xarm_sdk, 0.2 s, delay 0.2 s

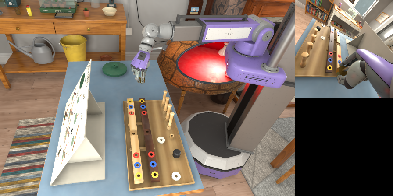R 596 407 147, -1 1 -100, 12 99 1, 24, tips 14 26 122, 24 65 123, 6 65 123, -8 28 65, -17 31 56. Camera 427 1177 730, 13 -73 -67, -97 -24 8
arm.set_servo_cartesian([595.8, 407.4, 146.8, 179.6, -0.4, 173.0])
arm.set_gripper_position(222)
arm.move_thumb(14.3, 25.8, 122.0)
arm.move_index(24.2, 64.9, 123.2)
arm.move_middle(5.9, 65.3, 122.7)
arm.move_ring(-8.2, 28.3, 64.9)
arm.move_little(-16.6, 30.8, 56.2)

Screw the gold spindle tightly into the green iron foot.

arm.set_servo_cartesian([670.8, 334.2, 137.9, 180.0, -0.2, 176.6])
arm.set_gripper_position(87)
arm.move_thumb(17.3, 48.2, 114.2)
arm.move_index(22.0, 51.6, 120.2)
arm.move_middle(5.7, 56.6, 119.4)
arm.move_ring(-8.5, 28.5, 63.2)
arm.move_little(-16.6, 31.0, 57.6)
